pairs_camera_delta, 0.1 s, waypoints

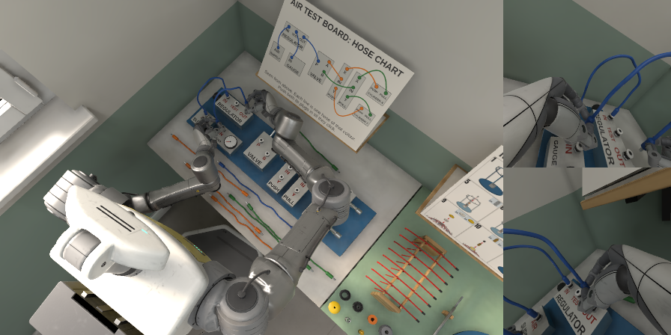R -19 -240 1341, -78 4 62, 20 -92 32, 0, tips 18 42 122, 18 65 123, 7 49 68, -11 46 60. L -129 -173 1336, 56 -53 64, 81 53 -27, 1, tips 17 -37 122, 19 -61 123, 7 -48 68, -11 -47 60. Base. Camera 2036, -7 -31 -95

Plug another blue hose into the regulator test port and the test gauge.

R: position x=-36 y=-21 z=+18 rotation rx=+0.6 ry=-4.7 rz=-2.4 thumb thumb_x=+1 thumb_y=+13 thumb_z=-5 index index_x=+2 index_y=-13 index_z=-6 middle middle_x=+0 middle_y=-1 middle_z=+1 ring ring_x=+0 ring_y=-1 ring_z=+1 | L: position x=+10 y=+5 z=+10 rotation rx=+0.1 ry=+0.1 rz=-0.5 grip=-1 thumb thumb_x=+0 thumb_y=-6 thumb_z=-2 index index_x=+1 index_y=+6 index_z=-3 middle middle_x=+0 middle_y=+0 middle_z=+0 ring ring_x=+0 ring_y=+0 ring_z=+0 | base forward=+0 left=+0 turn_left=+0.0
